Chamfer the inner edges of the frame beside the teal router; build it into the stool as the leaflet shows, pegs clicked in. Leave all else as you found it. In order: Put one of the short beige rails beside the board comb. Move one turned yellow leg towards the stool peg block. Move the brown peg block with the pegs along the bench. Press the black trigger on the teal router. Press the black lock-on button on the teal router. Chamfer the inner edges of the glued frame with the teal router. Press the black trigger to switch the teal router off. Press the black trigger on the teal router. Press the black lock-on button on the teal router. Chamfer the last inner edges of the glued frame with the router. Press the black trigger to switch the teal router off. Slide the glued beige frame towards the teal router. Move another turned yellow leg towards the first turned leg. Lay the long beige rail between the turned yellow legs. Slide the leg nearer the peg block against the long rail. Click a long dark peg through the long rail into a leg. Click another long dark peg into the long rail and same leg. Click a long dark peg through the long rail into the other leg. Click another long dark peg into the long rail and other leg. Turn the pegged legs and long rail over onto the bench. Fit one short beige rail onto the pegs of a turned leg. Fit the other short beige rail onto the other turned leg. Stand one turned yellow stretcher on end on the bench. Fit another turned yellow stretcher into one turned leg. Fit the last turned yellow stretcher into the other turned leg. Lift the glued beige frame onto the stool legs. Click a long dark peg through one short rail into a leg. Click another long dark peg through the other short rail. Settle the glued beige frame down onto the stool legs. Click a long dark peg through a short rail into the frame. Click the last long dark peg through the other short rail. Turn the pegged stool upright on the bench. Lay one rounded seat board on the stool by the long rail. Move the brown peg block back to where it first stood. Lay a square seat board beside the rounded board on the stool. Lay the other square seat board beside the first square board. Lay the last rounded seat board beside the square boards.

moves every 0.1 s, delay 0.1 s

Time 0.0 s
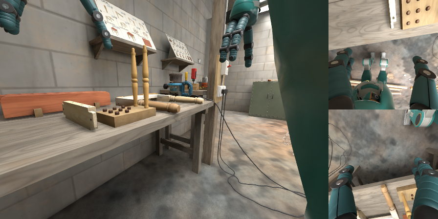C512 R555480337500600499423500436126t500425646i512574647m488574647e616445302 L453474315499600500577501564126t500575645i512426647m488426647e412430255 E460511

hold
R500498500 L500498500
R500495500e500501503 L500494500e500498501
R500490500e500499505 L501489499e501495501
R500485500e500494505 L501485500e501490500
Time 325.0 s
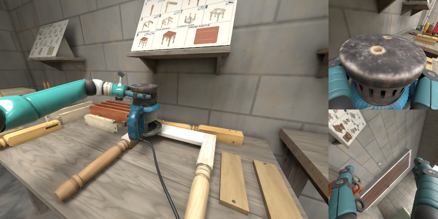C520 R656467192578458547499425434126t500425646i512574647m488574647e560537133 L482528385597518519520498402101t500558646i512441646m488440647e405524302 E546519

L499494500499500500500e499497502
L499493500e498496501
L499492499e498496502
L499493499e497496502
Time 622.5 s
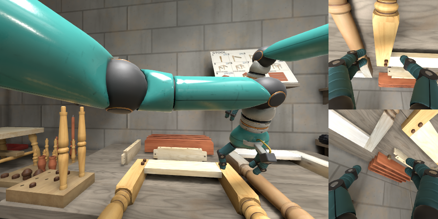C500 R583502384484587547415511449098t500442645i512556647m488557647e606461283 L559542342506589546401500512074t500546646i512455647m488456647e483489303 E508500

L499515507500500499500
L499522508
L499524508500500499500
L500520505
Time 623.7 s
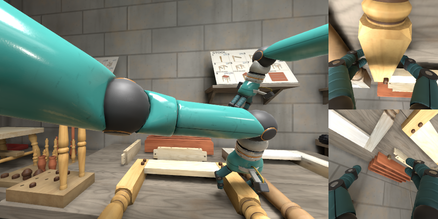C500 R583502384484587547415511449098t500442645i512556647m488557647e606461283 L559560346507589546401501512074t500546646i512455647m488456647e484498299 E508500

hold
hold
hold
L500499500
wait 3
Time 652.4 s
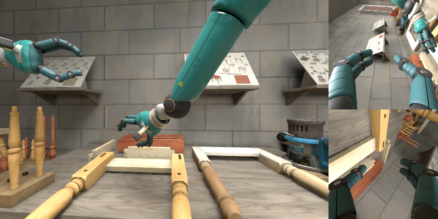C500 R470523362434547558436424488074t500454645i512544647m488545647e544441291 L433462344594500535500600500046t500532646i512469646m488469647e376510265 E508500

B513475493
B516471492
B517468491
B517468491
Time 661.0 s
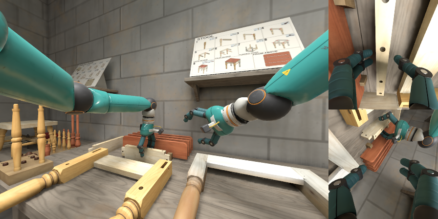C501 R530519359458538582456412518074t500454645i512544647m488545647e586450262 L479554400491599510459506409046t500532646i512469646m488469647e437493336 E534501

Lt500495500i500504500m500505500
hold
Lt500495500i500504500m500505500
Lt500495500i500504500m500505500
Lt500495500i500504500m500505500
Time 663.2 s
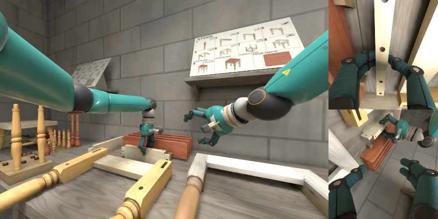C501 R530519359458538582456412518074t500454645i512544647m488545647e586450262 L479554400491599511459506409015t500515644i512482646m488482646e437493336 E534501

L500482500
L500478500
L500477500
L500479500
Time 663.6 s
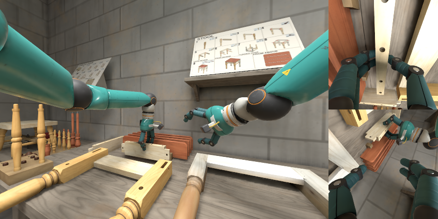C501 R530519359458538582456412518074t500454645i512544647m488545647e586450262 L479547400492599511459506409015t500515644i512482646m488482646e436490337 E534501

L500482500
L500486500
L500493500
hold
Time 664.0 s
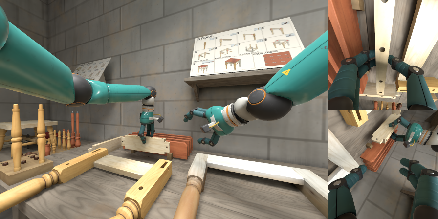C501 R530519359458538582456412518074t500454645i512544647m488545647e586450262 L479540400492599511459506409015t500515644i512482646m488482646e436486337 E534501

hold
R498494497500502506500t500509500i500492500m500492500 L510495493498500496500
R495487495500505513500t500503500i500498500m500498500 L521491485495500491500
R495481493500508518500t500514499i500490499m500490499 L530487479493499487500e497498499
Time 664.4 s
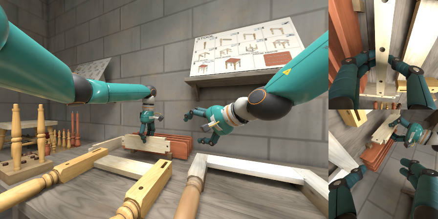C501 R529518359457537582459411519071t500456646i512543647m488543647e587450261 L481538399494599509459506409015t500515644i512482646m488482646e436486337 E534501

R496476491501509521500t500505500i500495500m500495500e510499494 L535484475492500484500
R498472491501510522500t500505500i500495500m500495500 L536482473492501483500
R502469491500512521500t500504500i500497500m500497500 L535481472491501483500
R508469489500513521500t500515497i500489498m500489498e509489490 L534480472491501482500
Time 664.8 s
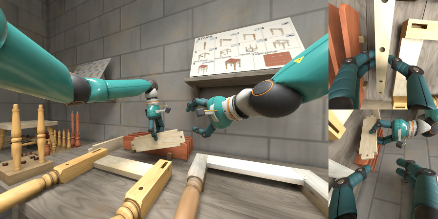C501 R528507356460524588491403522054t500465645i512536647m488536647e591450258 L496532388517599498460505408015t500515644i512482646m488482646e434487337 E534501

R512468487499513520500t500503500i500497500m500497500e510487488 L533478472491501481500
R517468484497515519500t500496501i500500501m500500501e516490484 L532476472491501481500
R522469481496516517500i500504501e518489481 L531474472492501480500
R526477474493516515500m500502500e514480478 L529473472491501479500t500473486i500523490
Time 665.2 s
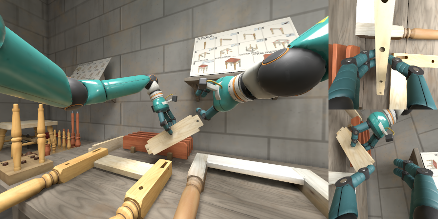C501 R533493350474516595525406523044t500470645i512531646m488531646e597444252 L511522375543589485460504408015t500515644i512482646m488482646e433490336 E534501

R527482469490516512500i500501500 L526471473491500478500
R527488464486514508500 L524469475491499477500
R524496462485511505500 L521469479492498477500
R518501467486507502500e510483474 L515474485493497480500
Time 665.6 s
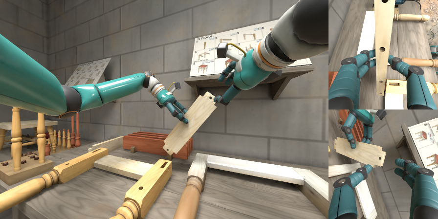C501 R545485336492527596548417528050t500466646i512533647m488533646e603433241 L524509363569567475461505408015t500515645i512482646m488482646e430496333 E534501

R512503475489503500500e506488480 L509481491495497485500
R506503487494501499500e502492489 L505490496497499492500
L501497499
R500500500
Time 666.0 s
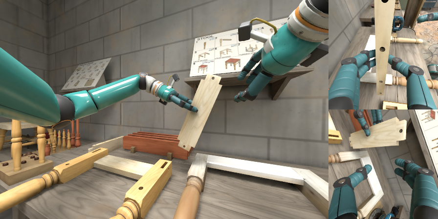C501 R551486325497541591551422537050t500466646i512533647m488533646e606428232 L529500358583548473466506406015t500515645i512482646m488482646e427502331 E534501

hold
B499501500
B497504504
B492509512
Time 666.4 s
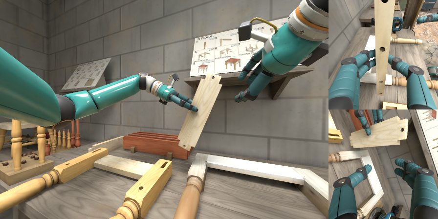C501 R551486325498542591551422537050t500466646i512533647m488533646e606427232 L529500358583548472466506406015t500515645i512482646m488482646e428502331 E534501

B486516520
B481522526
B477527532
B474530536
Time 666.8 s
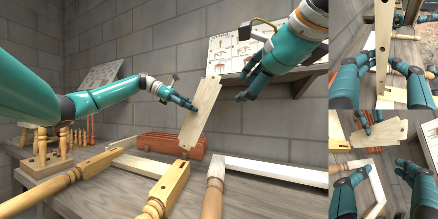C501 R551486325497542591551422537050t500466646i512533647m488533646e608427230 L529500358583548472466506406015t500515645i512482646m488482646e431502332 E534501

B472532539
B471532540
B473531538
B475528535
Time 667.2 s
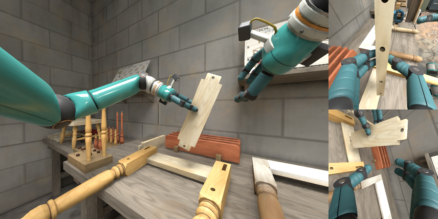C501 R551486325498542591551422537050t500466646i512533647m488533646e609427230 L529500358583548472466506406015t500515645i512482646m488482646e432502332 E534501

B478524530
B483520524
B488514517
B494507509
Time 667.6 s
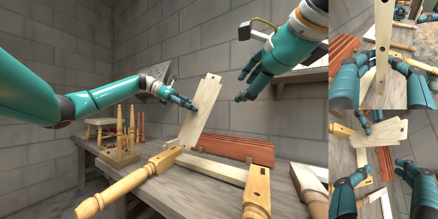C501 R551485325498542591551422537050t500466646i512533647m488533646e607427231 L529500358583548472466506406015t500515645i512482646m488482646e430502331 E534501

hold
hold
hold
Lt500474487i500523489
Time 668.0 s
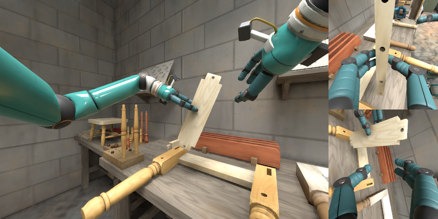C501 R551486325498542591551422537050t500466646i512533647m488533646e605427232 L529500358583548472466506406015t500515645i512482646m488482646e427502331 E534501

hold
hold
hold
R499492507502505504500
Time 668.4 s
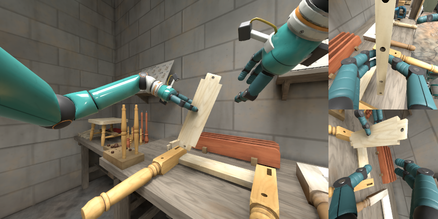C501 R551486325498542591551422537050t500466646i512533647m488533646e606427232 L529500358583548472466506406016t500515645i512483646m488483646e428502331 E534501

R499484513504511509500
R504482514504517512500e496507513
R513483510502521515500
R522491501498522516500
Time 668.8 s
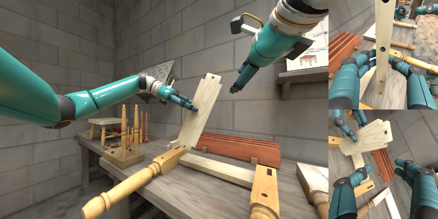C501 R553479330510539592568430522050t500466646i512533647m488533646e604429236 L529500358583548472466506406016t500515645i512483646m488483646e428502331 E534501

R527499493494522515500
R531507485490520514500 L501498497500501500500
R529512478487514513500e512497481 L503496493499502499500
R516510473487499513500 L509490479497507496500
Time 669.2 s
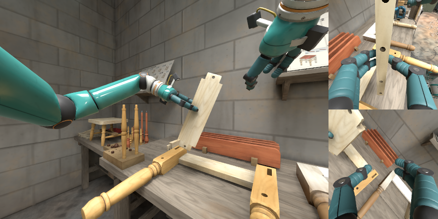C501 R565480326526553581586449506050t500466646i512533647m488533646e605429234 L529500357583548472465506407016t500515645i512483646m488483646e428502331 E534501

R502505470488485514500 L513483464496512494500
R494502470492478515500 L514479457496514493500
R490500471496477516500 L513477457495514493500
R488500472499477517500 L511477457494514493500
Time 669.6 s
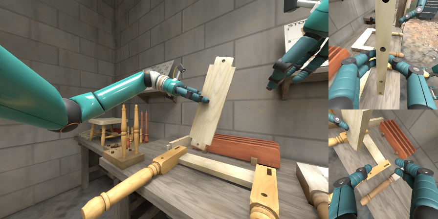C501 R565482313496567575590471531050t500466646i512533647m488533646e616431217 L535492342580538455450504414016t500515645i512483646m488483646e432504331 E534501

R487500473502478519500 L509476457492514493500
R488500474504480520500 L508475459491514492500
R489499477505482521500 L507475463490513492500
R491499482505486519500 L507478473488509493500
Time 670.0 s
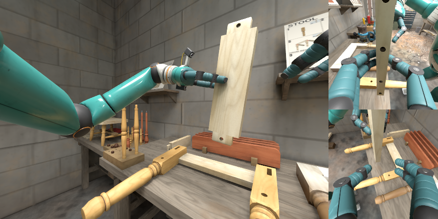C501 R559481301456556570582493557050t500466646i512533647m488533646e624441199 L539481322572523435433501426016t500515645i512483646m488483646e440508331 E534501

R495499488505491515500 L507482485488505494500
R497500494503495509500 L505489494492502496500
R498500498
hold
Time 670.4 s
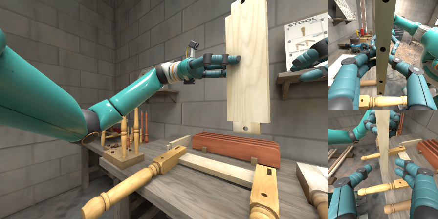C501 R558480296440542568576504565050t500466646i512533647m488533646e628450191 L541474316569508428428496431016t500515645i512483646m488483646e447512330 E534501

hold
hold
hold
R501501500
L501500500
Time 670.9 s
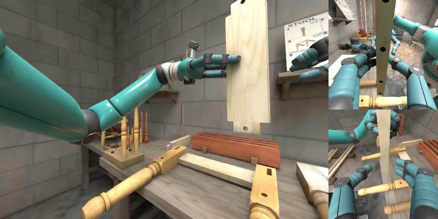C501 R558480296440542568576504565050t500466646i512533647m488533646e628450191 L541474316569508428428496431016t500515645i512483646m488483646e447512330 E534501

hold
hold
hold
E493500
E471499
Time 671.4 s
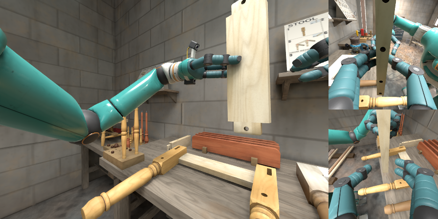C501 R558480297440542567575504565050t500466646i512533647m488533646e628451191 L541474316569508428428496431016t500515645i512483646m488483646e447512330 E534501

E439498
E408497
E389497
E386497
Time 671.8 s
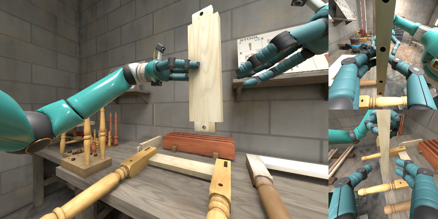C501 R536480309423542548555504584050t500466646i512533647m488533646e633451227 L515474324586508450450496414016t500515645i512483646m488483646e420512311 E518501

E401498
E431498
hold
hold
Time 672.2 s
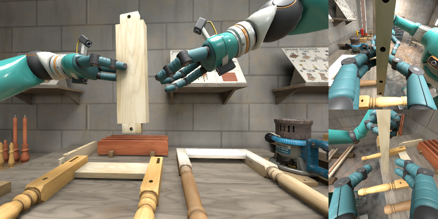C500 R501480316411542514517504598050t500466646i512533647m488533646e621451279 L475475321599508487488496401016t500515645i512483646m488483646e393513272 E495500

hold
hold
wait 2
R499501500
R494503502
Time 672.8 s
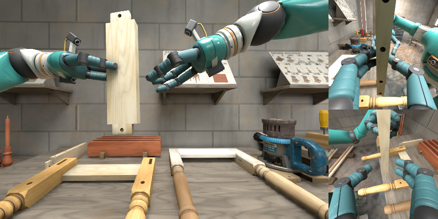C500 R498481316410542511514504599050t500466646i512533647m488533646e620451282 L472475320599508491491496400016t500515645i512483646m488483646e392513269 E493500

R487506504500499501500 L500500500
R482509505500499502500
R480511505
R482509503500500501500e484497514
